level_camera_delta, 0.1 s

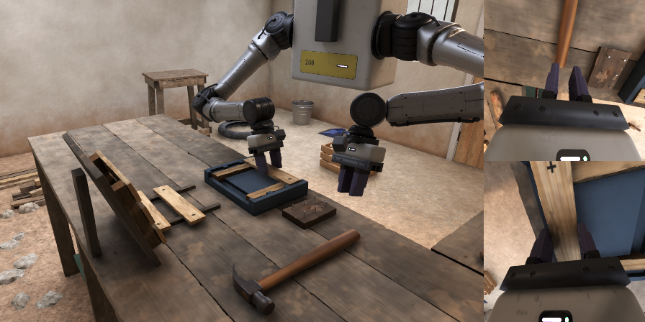R 82 439 973, 19 94 -28, -81 -1 -59, 44. L 237 364 685, -19 94 -28, -60 11 79, 20. Base. Camera 493, 0 40 92, 100 1 0

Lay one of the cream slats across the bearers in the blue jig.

R500502500500501500515 L500500500 B500500500
